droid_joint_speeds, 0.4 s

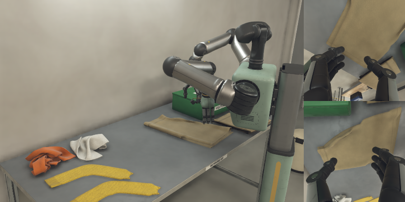R joints 139 50 -128 129 -73 24 4, 420 -259 202, 0 1 -100, -93 36 0, 89, tips 0 -54 145, 23 52 147, 0 53 147, -23 53 147. L joints 106 -5 -94 117 -69 9 -34, 288 -133 136, -4 -15 -99, 37 -92 12, 49, tips 0 34 145, 23 -33 147, 0 -33 146, -23 -33 147. Torso joints 685. Base. Camera -52 1475 814, 37 -86 -34, -92 -40 2

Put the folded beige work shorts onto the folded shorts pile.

[0.01, 0.00, 0.00, 0.00, 0.00, 0.01, 0.00, 0.29, 0.000, 0.000, 0.000, 0.000, 0.000, 0.000, 0.000, 0.000, 0.000, 0.000, 0.000, 0.000, 0.14, 0.12, -0.09, -0.07, -0.01, 0.14, 0.38, 0.54, 0.000, 0.007, 0.000, 0.000, -0.006, 0.000, 0.000, -0.006, 0.000, 0.000, -0.006, 0.000, -0.002, 0.000, 0.000, 0.000]
